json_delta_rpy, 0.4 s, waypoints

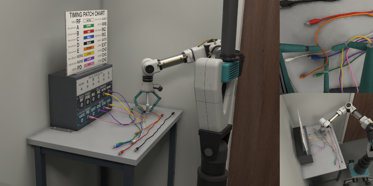R 558 -428 -1, 0 0 -100, 46 89 0, 36, tips 0 -24 167, 21 12 167, -21 12 168. Base. Camera -414 1269 656, 50 -83 -26, -85 -52 2

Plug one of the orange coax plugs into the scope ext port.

{"arm": {"position": {"x": 9.2, "y": 10.0, "z": 13.3}, "rotation": {"roll": 0.0, "pitch": -0.2, "yaw": 15.9}, "thumb": {"thumb_x": 0.0, "thumb_y": 0.0, "thumb_z": 0.1}, "index": {"index_x": 0.1, "index_y": 0.0, "index_z": 0.0}, "middle": {"middle_x": -0.5, "middle_y": -0.2, "middle_z": 0.1}}, "base": {"forward": 0.1, "left": -0.1, "turn_left": 0.0}}
